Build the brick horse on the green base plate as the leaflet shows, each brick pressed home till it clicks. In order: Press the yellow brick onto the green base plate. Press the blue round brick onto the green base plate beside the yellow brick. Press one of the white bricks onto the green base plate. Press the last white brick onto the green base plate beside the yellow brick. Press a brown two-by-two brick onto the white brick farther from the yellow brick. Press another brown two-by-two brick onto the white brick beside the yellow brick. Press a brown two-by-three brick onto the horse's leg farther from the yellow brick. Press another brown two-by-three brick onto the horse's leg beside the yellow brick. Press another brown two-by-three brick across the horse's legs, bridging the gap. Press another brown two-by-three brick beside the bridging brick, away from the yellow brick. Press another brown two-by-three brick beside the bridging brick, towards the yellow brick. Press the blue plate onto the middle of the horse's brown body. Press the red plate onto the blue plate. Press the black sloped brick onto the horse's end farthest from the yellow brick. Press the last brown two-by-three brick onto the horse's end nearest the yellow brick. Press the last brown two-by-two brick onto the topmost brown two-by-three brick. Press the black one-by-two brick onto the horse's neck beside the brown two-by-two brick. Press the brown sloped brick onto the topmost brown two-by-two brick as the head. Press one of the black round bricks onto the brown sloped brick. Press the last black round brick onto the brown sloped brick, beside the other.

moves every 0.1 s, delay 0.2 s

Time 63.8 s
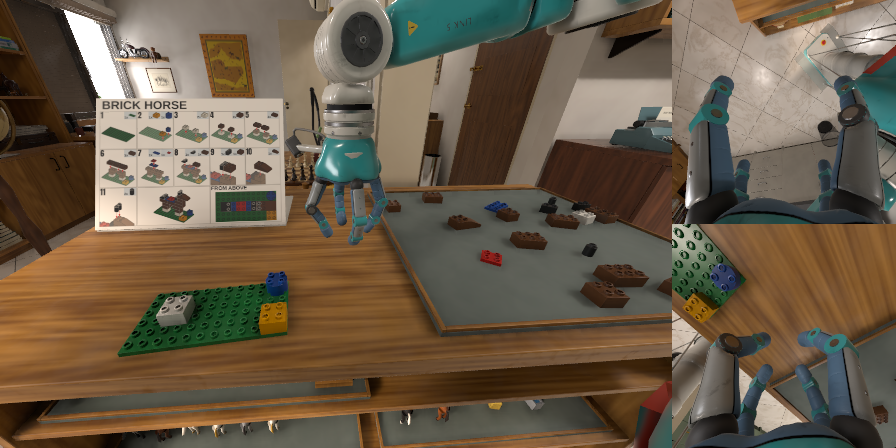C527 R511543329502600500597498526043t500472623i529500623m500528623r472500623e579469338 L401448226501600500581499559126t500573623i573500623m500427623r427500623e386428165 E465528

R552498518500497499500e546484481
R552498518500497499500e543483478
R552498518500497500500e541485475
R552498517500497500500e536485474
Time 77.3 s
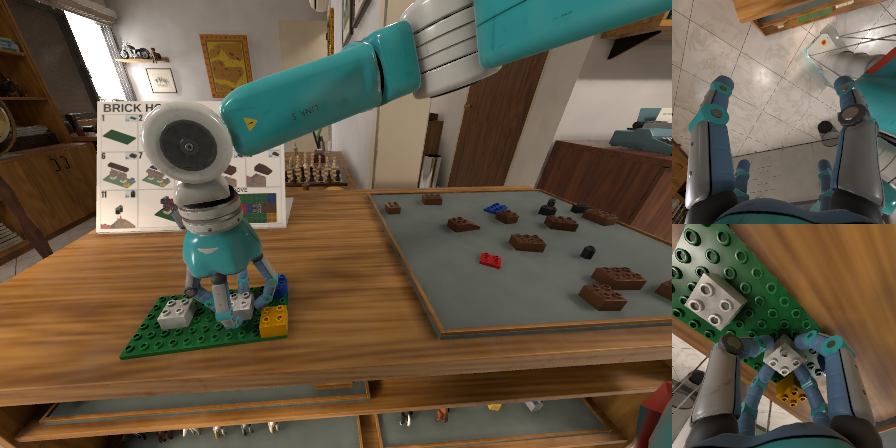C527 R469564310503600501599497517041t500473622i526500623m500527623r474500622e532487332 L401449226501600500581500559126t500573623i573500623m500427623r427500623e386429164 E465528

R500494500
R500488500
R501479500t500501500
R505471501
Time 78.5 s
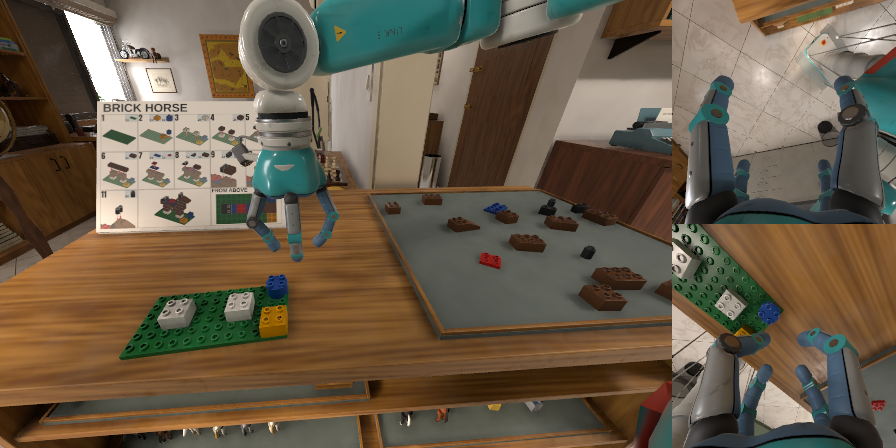C527 R493544323503600500598497517044t500471623i529500624m500528623r472500623e564472339 L401449226501600500581499559126t500573623i573500623m500427623r427500623e386429164 E465528

R550498525499499500500
R551497525
R551497525500499500500
R550498525
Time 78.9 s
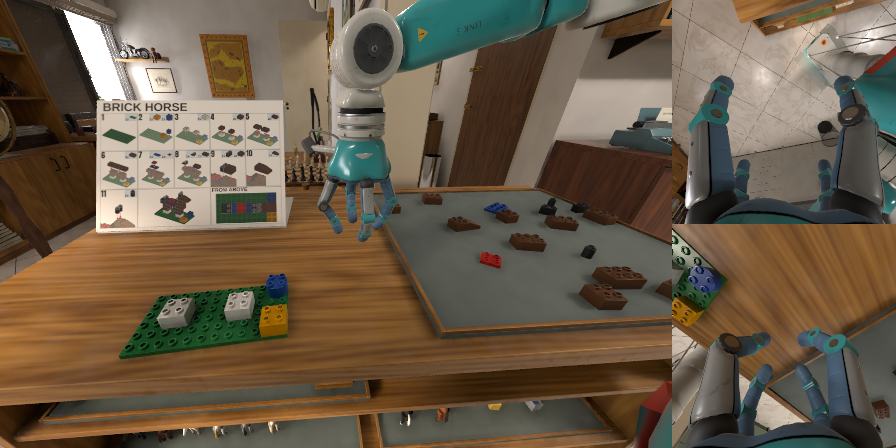C527 R515544334502600499598498519044t500471623i529500624m500528623r472500623e586467336 L401449226501600500581500559126t500573623i573500623m500427623r427500623e386428164 E465528

R549498525
R550497525500499499500
R550497525
R550498525
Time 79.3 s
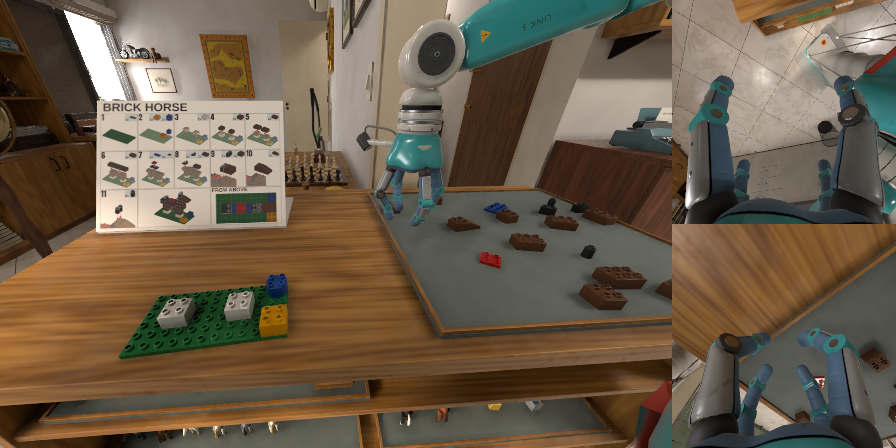C527 R536543345502600499598498520044t500471623i529500624m500528623r472500623e603463328 L401449226501600500581500559126t500573623i573500623m500427623r427500623e386428164 E465528

R550498526500499500500
R551498526
R550497525501499500500
R550498525
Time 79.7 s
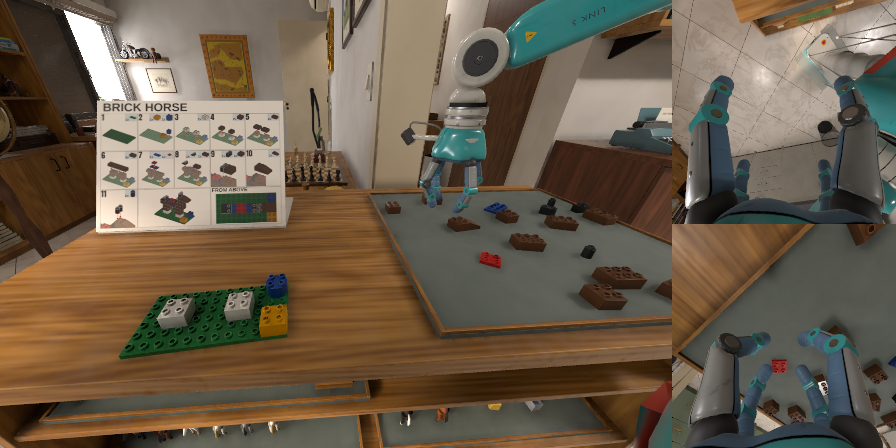C527 R558543357502600499598498521044t500471623i529500624m500528623r472500623e613459319 L401449226501600500581500559126t500573623i573500623m500427623r427500623e386428164 E465528

R550498525
R550499525500499499500
R550501525
R549504524
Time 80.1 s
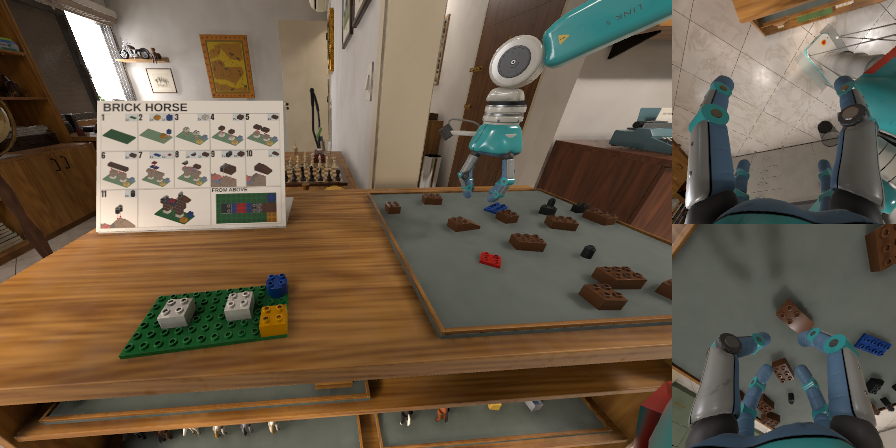C527 R580542368502600500598498522044t500471623i529500624m500528623r472500623e618457315 L401449226501600500581500559126t500573623i573500623m500427623r427500623e386428164 E465528

R543507522
R534511517500499500500e495508507
R522515511e494507507
R511514506
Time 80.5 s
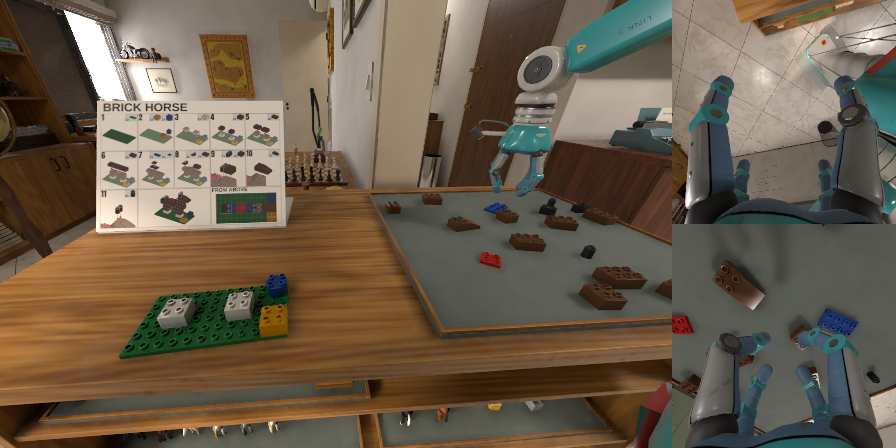C527 R599545378502600499597498522044t500471623i529500624m500528623r472500623e617460316 L401449226501600500581500559126t500573623i573500623m500427623r427500623e386429164 E465528

R505510502
R502505500
hold
hold
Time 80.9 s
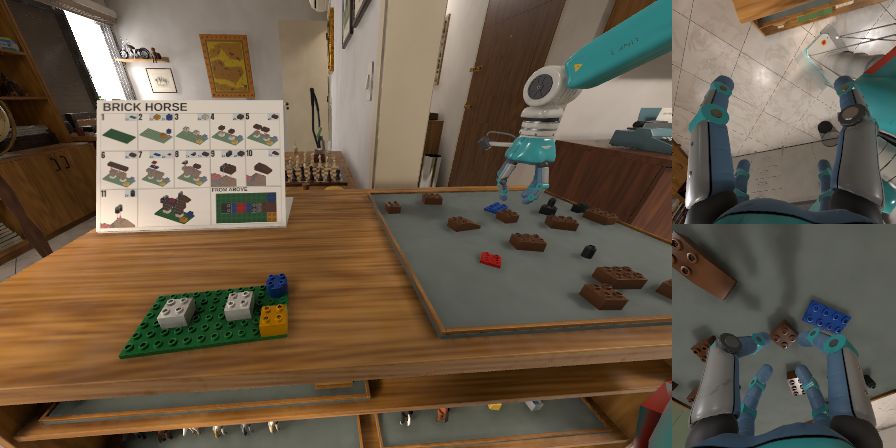C527 R604550380502600499597498523044t500471623i529500624m500528623r472500623e616462318 L401449226501600500581500559126t500573623i573500623m500427623r427500623e386428164 E465528

hold
R501510500t500501499i498500499r501500499
R501521500t500501500i499500500m500499501r501500500
R500523499
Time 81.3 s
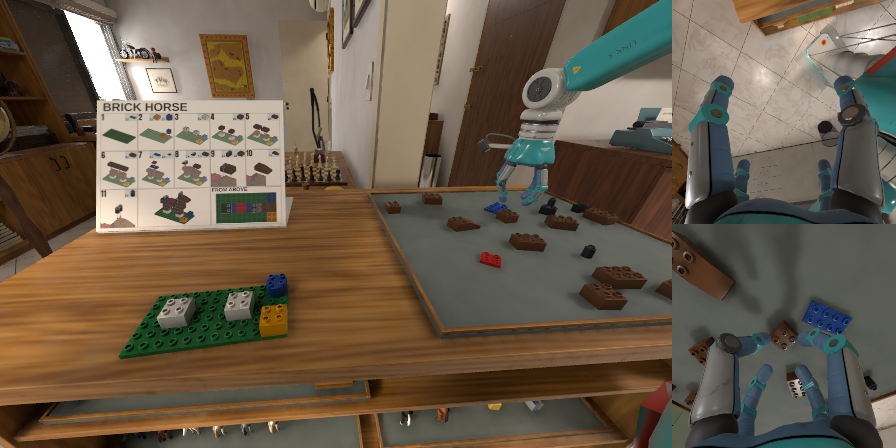C527 R604552380502600499597498523043t500472623i529500623m500528623r472500623e615463319 L401449226501600500581500559126t500573623i573500623m500427623r427500623e386428164 E465528

R499519500
R500513500
R500507499
R501502499r499500500
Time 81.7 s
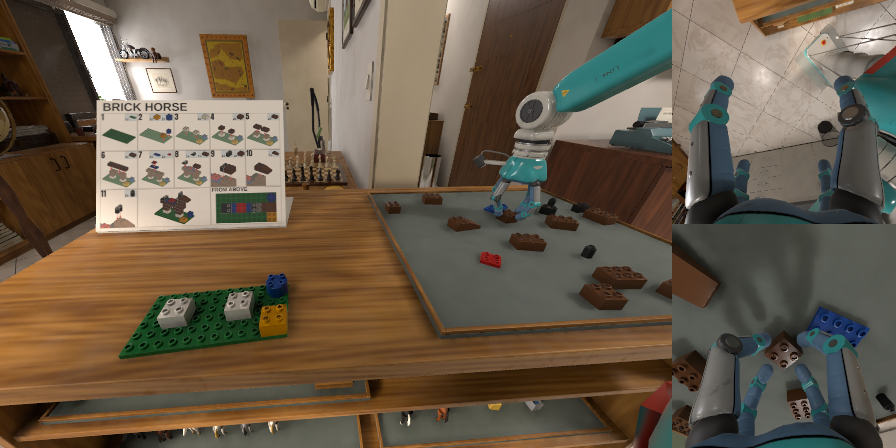C527 R604561380502600499597498523042t500472623i528500623m500528624r473500623e613468321 L401449226501600500581500559126t500573623i573500623m500427623r427500623e386428164 E465528

hold
R500499500
hold
Rt500504500i495500500m500495500r505500500
Rt500505500i494500500m500494500
Rt500505500i494500500m500494500r505500500
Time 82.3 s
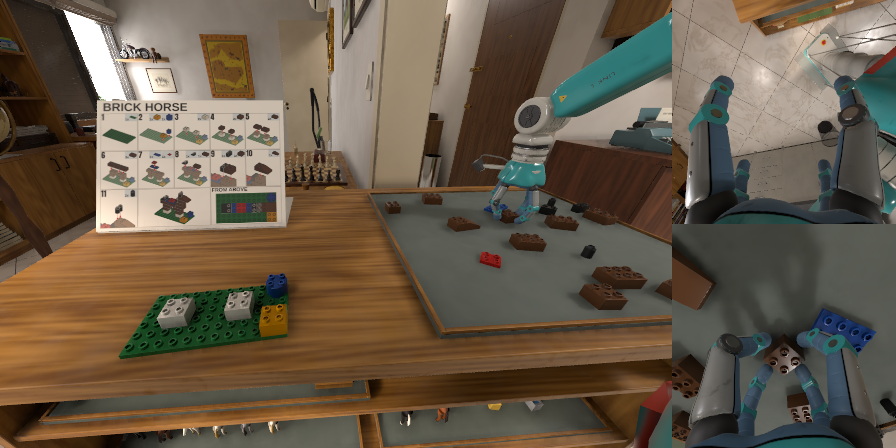C527 R604562380502600499597498523042t500472623i528500624m500527624r472500623e613468321 L401449226501600500581500559126t500573623i573500623m500427623r427500623e386428164 E465528

Rt500505500i494500500m500494500r505500500
Rt500505500i494500500m500494500r505500500
Rt500505500i494500500m500494500r505500500
Rt500502499i497500498m500496498r502500499
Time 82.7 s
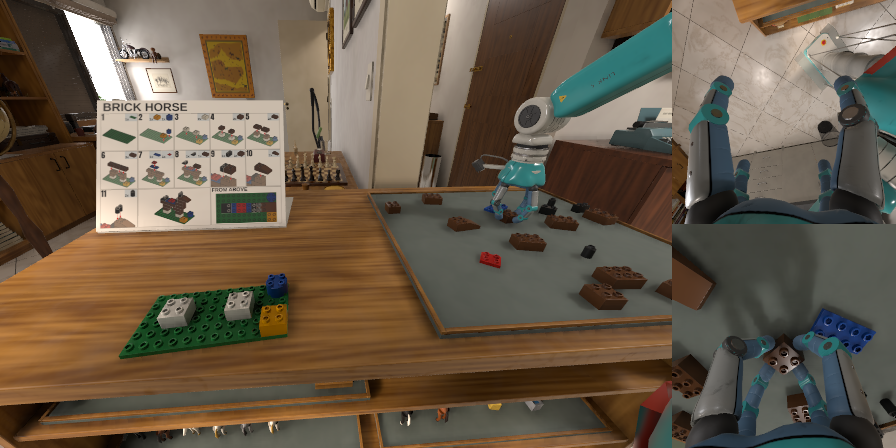C527 R604562380502600499597498523031t500478623i522500624m500522624r477500623e613468321 L401449226501600500581500559126t500573623i573500623m500427623r427500623e386428164 E465528

Rt500513493i480500489m500480489r519500490
Rt500524485i466500476m500465475r533500477
Rt500531478i459500466m500459465r540500467
Rt500530479i460500467r539500468
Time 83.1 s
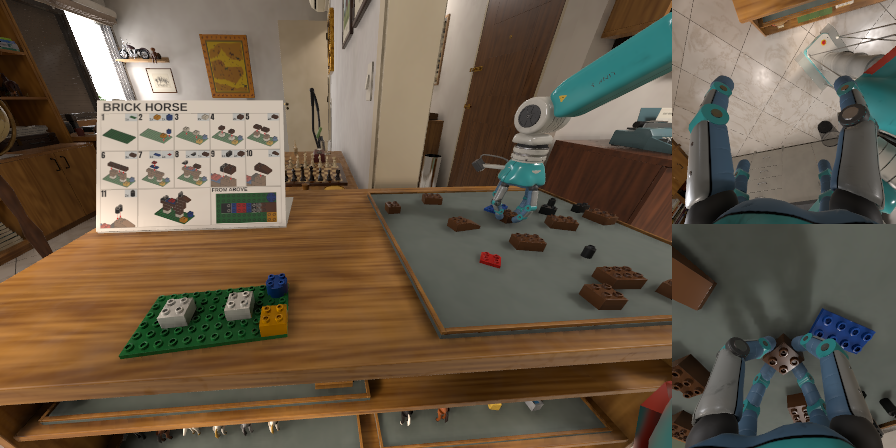C527 R604562380502600499597498523027t500479623i520500623m500520624r479500623e613468321 L401449226501600500581500559126t500573623i573500623m500427623r427500623e386428164 E465528

R500496499m500460467r539500470
R501492499t500529480i461500468
R501483500
R499476499
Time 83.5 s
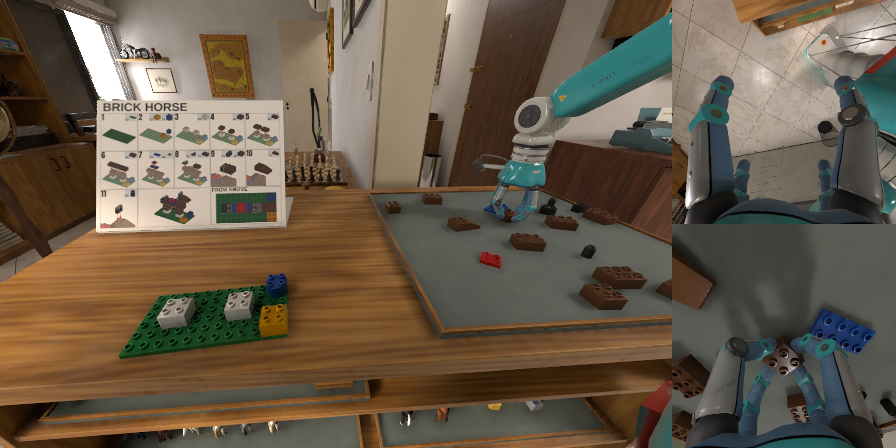C527 R604561380503600499597498523025t500481622i519500623m500519623r481500622e614467321 L401449226501600500581500559126t500573623i573500623m500427623r427500623e386428164 E465528

R491469495
R480466490
R468472484500501500500
R458482480
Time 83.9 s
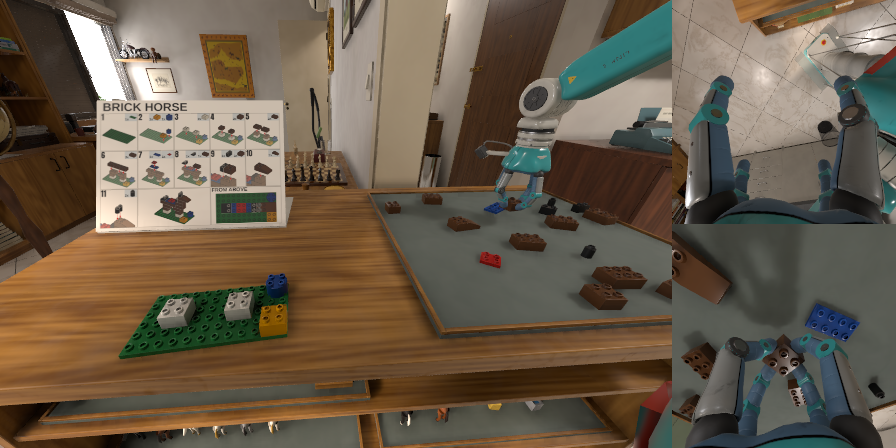C527 R601551379503600500597498523025t500481622i519500623m500519623r481500622e616461317 L401449226501600500581500559126t500573623i573500623m500427623r427500623e386428164 E465528

R453490478
R452495477
R451498476
R451498477
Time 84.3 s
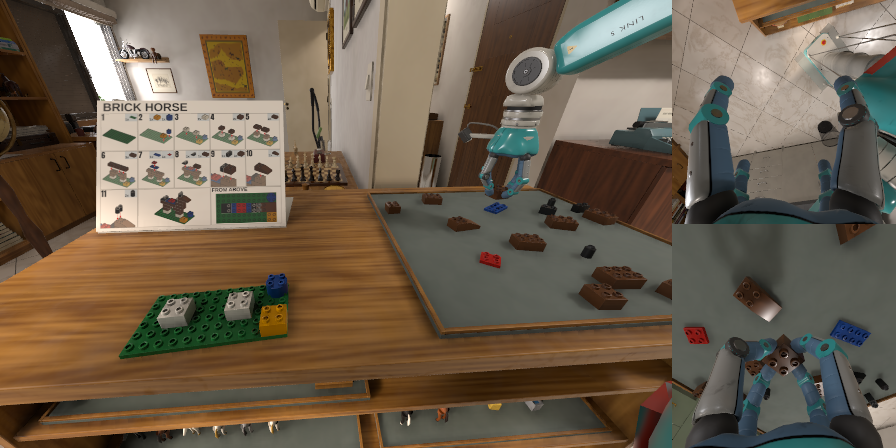C527 R583544370503600500597497522025t500481622i519500623m500519623r481500622e617458316 L401449226501600500581500559126t500573623i573500623m500427623r427500623e386428164 E465528

R451498477500501501500e487502512
R451498477
R451498477
R452498476499501500500
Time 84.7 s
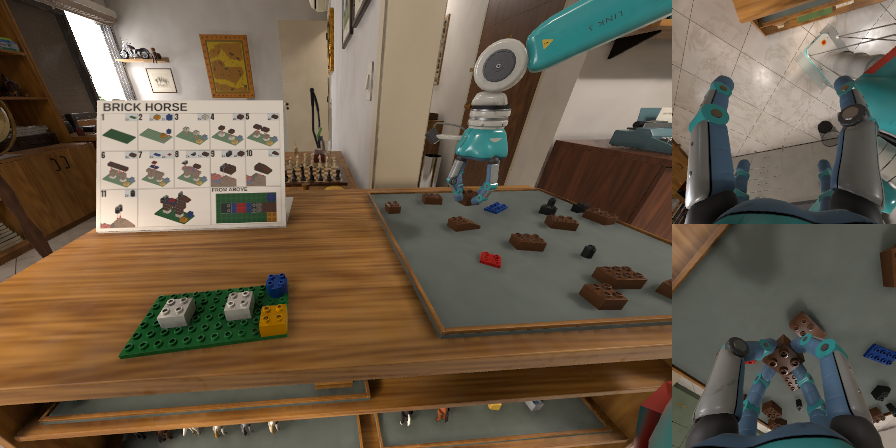C527 R565544362502600500598498522025t500481622i519500623m500519623r481500622e613459319 L401449226501600500581500559126t500573623i573500623m500427623r427500623e386428164 E465528

R452498476
R451497477
R451497477
R452497477500501501500e465506518
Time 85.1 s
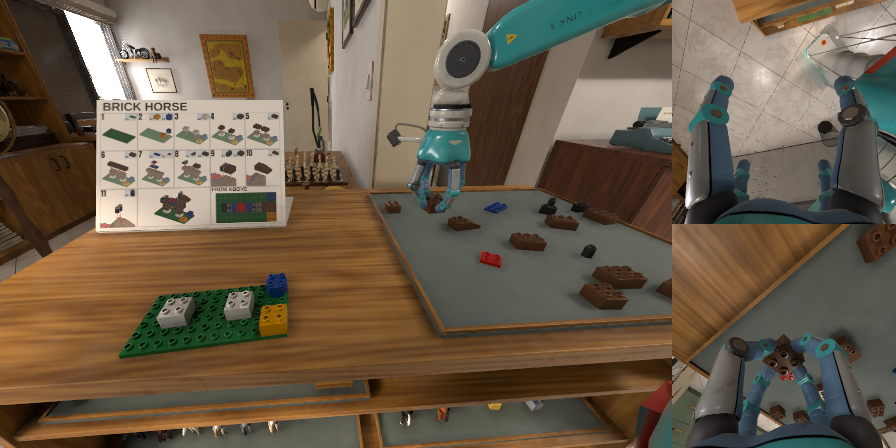C527 R541543350503600499598498521025t500481622i519500623m500519623r481500622e601463329 L401448226501600500581500559126t500573623i573500623m500427623r427500623e386428164 E465528

R452497477
R452497477
R452498477500501500500
R451498477
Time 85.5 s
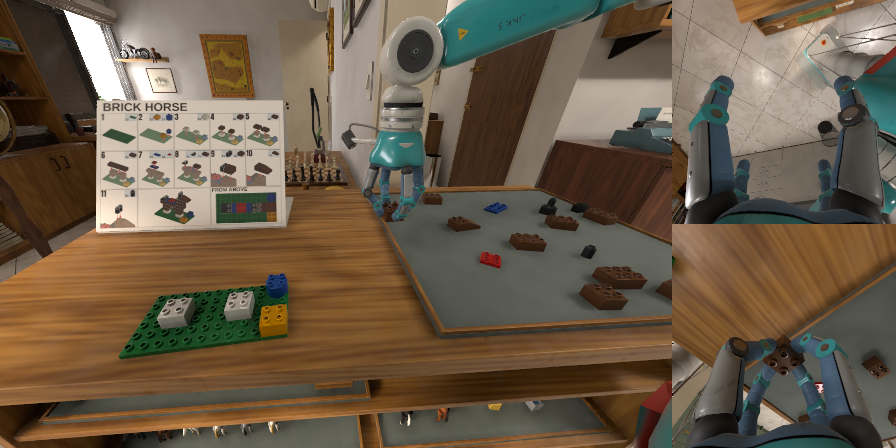C527 R520543341502600500598498520025t500481622i519500623m500519623r481500622e585466336 L401449226501600500581500559126t500573623i573500623m500427623r427500623e386428164 E465528

R451497476
R452497476
R452498477e449503501
R452498477500501500500
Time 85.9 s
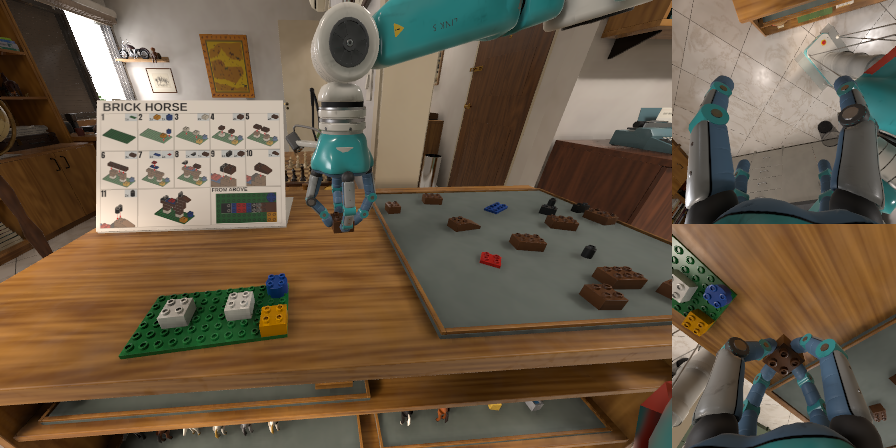C527 R499542331502600500598498519025t500481622i519500623m500519623r481500622e564470339 L401449226501600500581500559126t500573623i573500623m500427623r427500623e386428164 E465528

R452497477
R451497477
R452499476
R452501476500501501500
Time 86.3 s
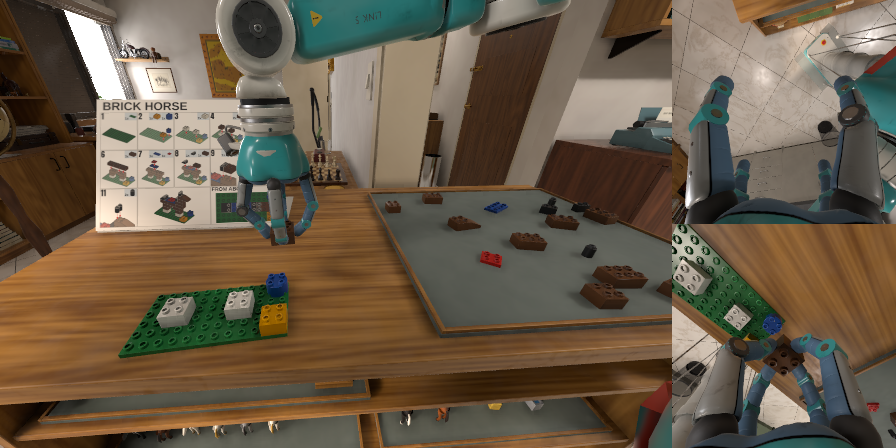C527 R477541321503600500598497518025t500481622i519500623m500519623r481500622e542472337 L401448226501600500581500559126t500573623i573500623m500427623r427500623e386428164 E465528

R454504478
R459507480
R468513484
R478518489
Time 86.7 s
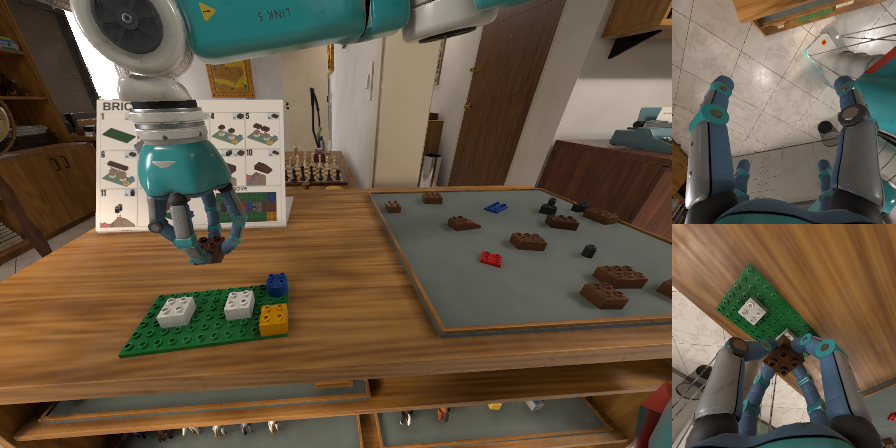C527 R457543311502600500599498517025t500481622i519500623m500519623r481500622e523475328 L401448226501600500581500559126t500573623i573500623m500427623r427500623e386428164 E465528

R489518494
R496514498
R500508500
R501504500
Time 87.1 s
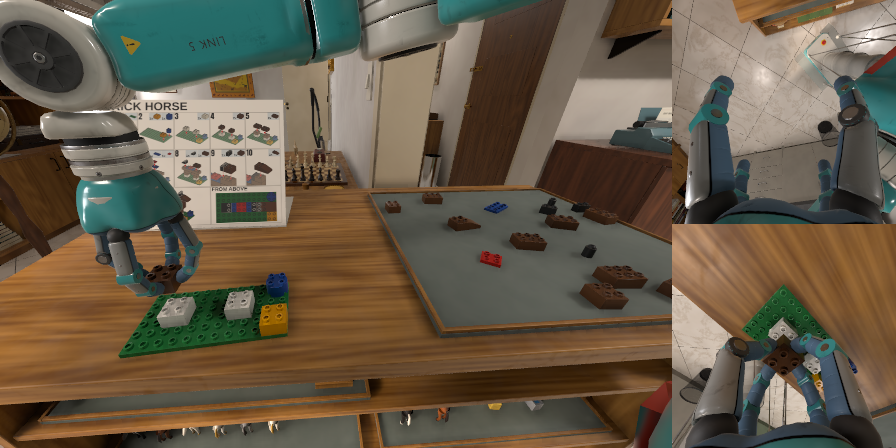C527 R449550307502600500598498517025t500481622i519500623m500519623r481500622e516480324 L401448226501600500581500559126t500573623i573500623m500427623r427500623e386428164 E465528

hold
R500500499
hold
hold
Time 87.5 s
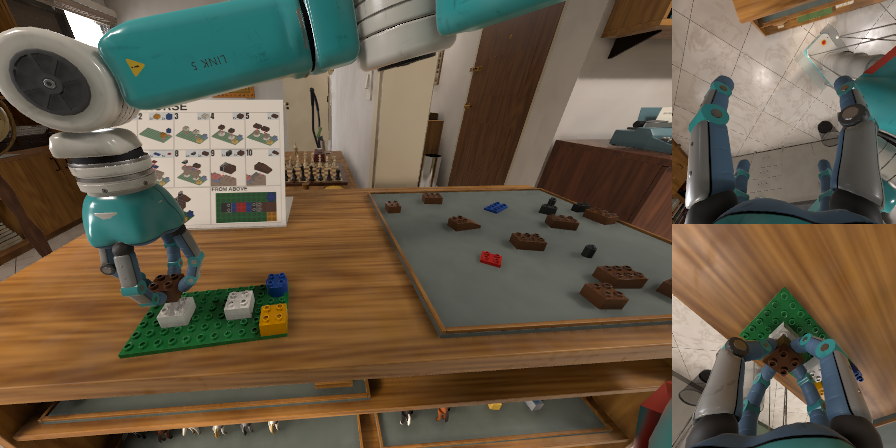C527 R449553307502600500599498517025t500481622i519500623m500519623r481500622e516481324 L401448226501600500581500559126t500573623i573500623m500427623r427500623e386428164 E465528

hold
R501502500
R501506499501501500500
R501508499
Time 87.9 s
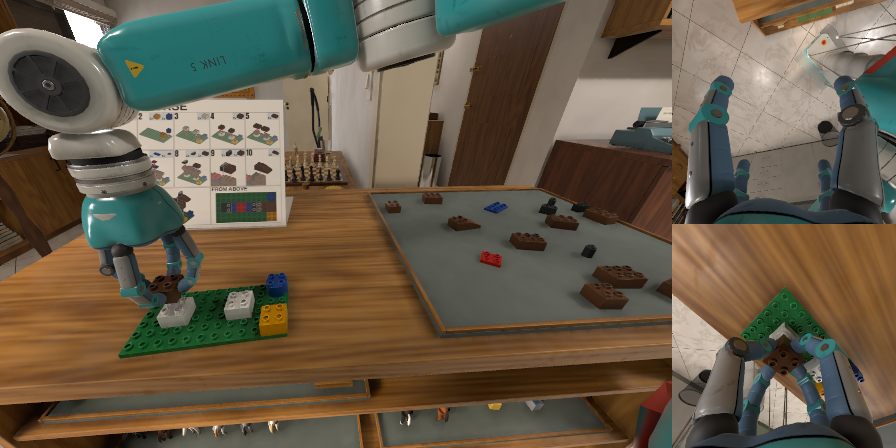C527 R449553307502600500598498517025t500481622i519500623m500519623r481500622e516481324 L401448226501600500581500559126t500573623i573500623m500427623r427500623e386428164 E465528

R501507499
R500505500
R500503500
hold
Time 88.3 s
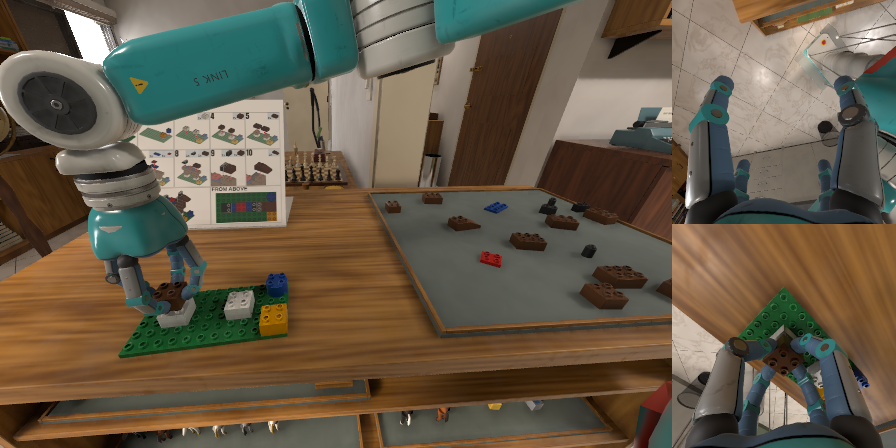C527 R449557307502600501599498516025t500481622i519500623m500519623r481500622e516483323 L401448226501600500581500559126t500573623i573500623m500427623r427500623e386428164 E465528

R501500499
hold
hold
hold
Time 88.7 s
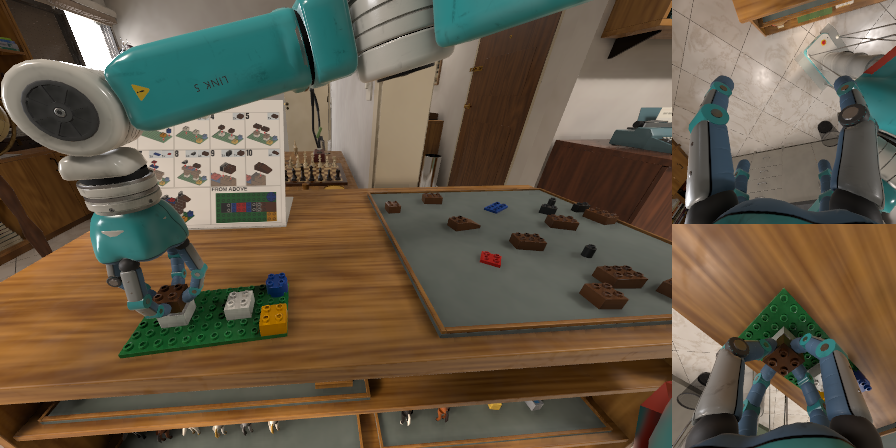C527 R449557307502600501599498516025t500481622i519500623m500519623r481500622e516483323 L401448226501600500581500559126t500573623i573500623m500427623r427500623e386428164 E465528

R501499499
R502498499
hold
hold
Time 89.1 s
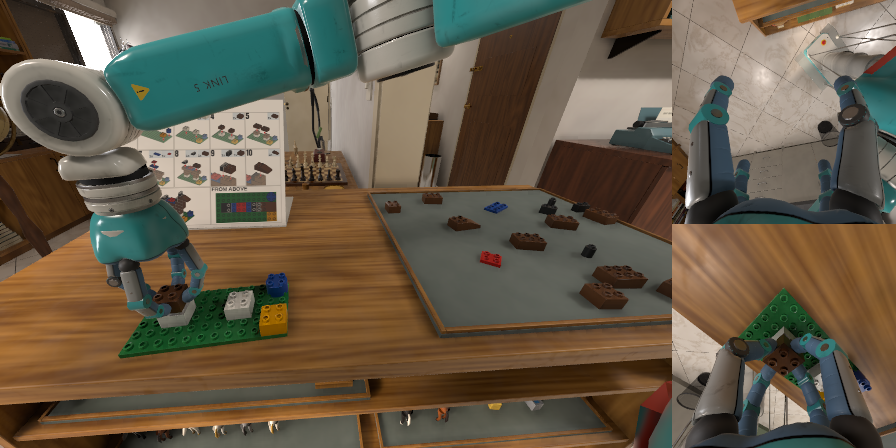C527 R449557307502600501599498516025t500481622i519500623m500519623r481500622e516483323 L401448226501600500581500559126t500573623i573500623m500427623r427500623e386428164 E465528

R500499500
R500500500
R500502499
R501503499
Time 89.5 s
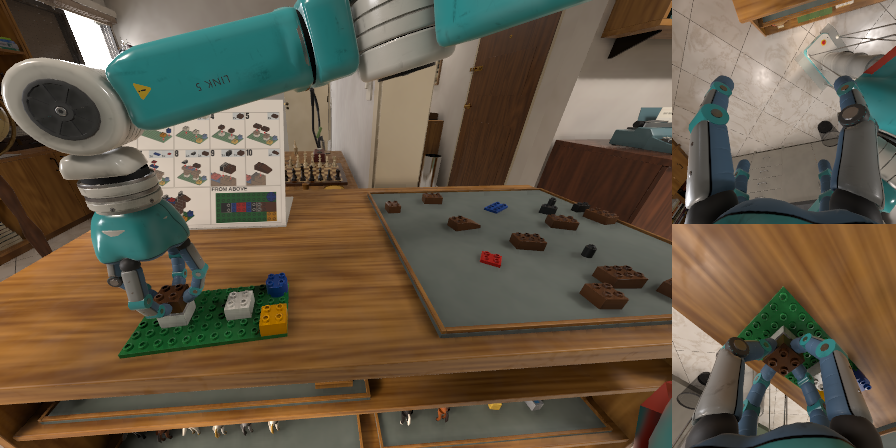C527 R449557307502600501599498516025t500481622i519500623m500519623r481500622e516483323 L401448226501600500581500559126t500573623i573500623m500427623r427500623e386428164 E465528

R501506499
R501509499r538500471
R501510499
R501510499
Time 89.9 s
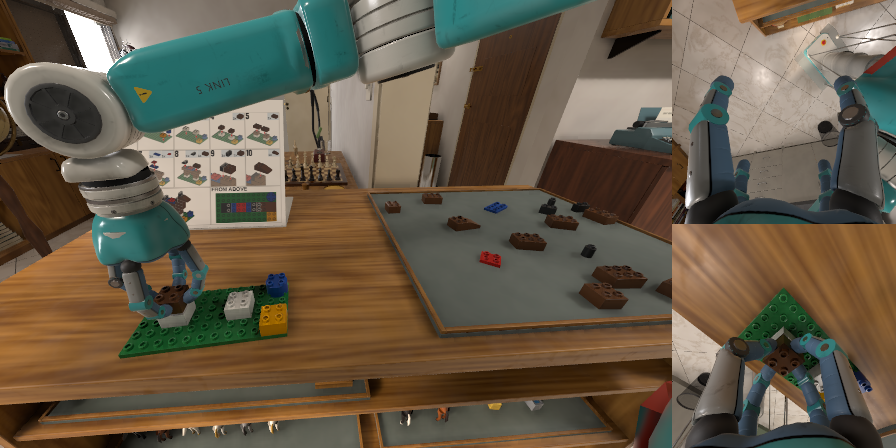C527 R449558307502600501599498516025t500481622i519500622m500519623r481500622e516484323 L401448226501600500581500559126t500573623i573500623m500427623r427500623e386428164 E465528

Rr539500469
hold
R501505499
R501501499
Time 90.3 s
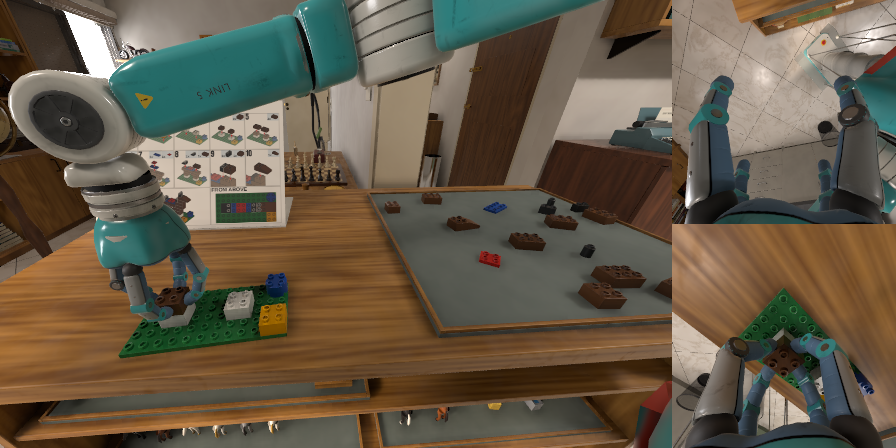C527 R448558308501600501599498516024t500481622i519500622m500519623r481500622e515484323 L401448226501600500581500559126t500573623i573500623m500427623r427500623e386428165 E465528

R501500499
hold
hold
Rt500516492i477500487m500476487r523500488
Rt500501500i499500500m500499500r501500500
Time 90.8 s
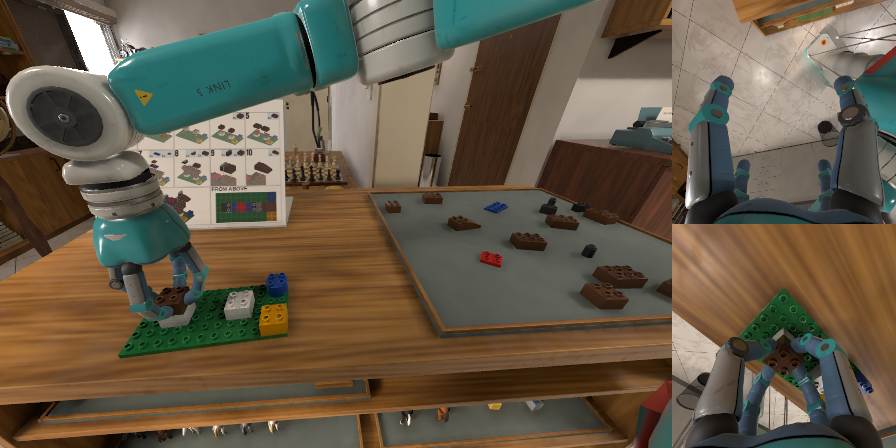C527 R449558307502600501599498516025t500481622i519500622m500519623r481500622e516484323 L401448226501600500581500559126t500573623i573500623m500427623r427500623e386428164 E465528

Rt500499500i501500500m500501500r499500500
Rt500498500i502500500m500502500r498500500
Rt500497499i503500499m500503499r497500499
Rt500494500i506500500m500507500r494500500
Rt500493500i507500500m500507500r494500500
Rt500496501r495500501
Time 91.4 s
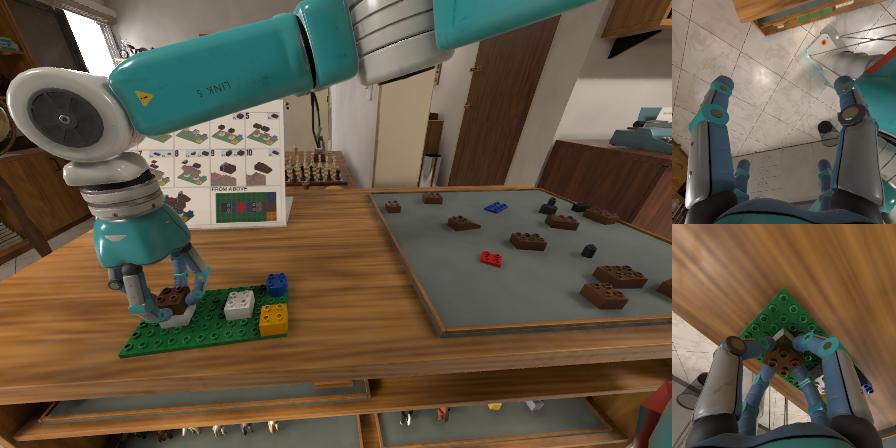C527 R449558307502600501599498516032t500477622i522500623m500522623r477500622e516484323 L401448226501600500581500559126t500573623i573500623m500427623r427500623e386428164 E465528

Ri503500500
R500499500m500501500
R500496500
R500492499
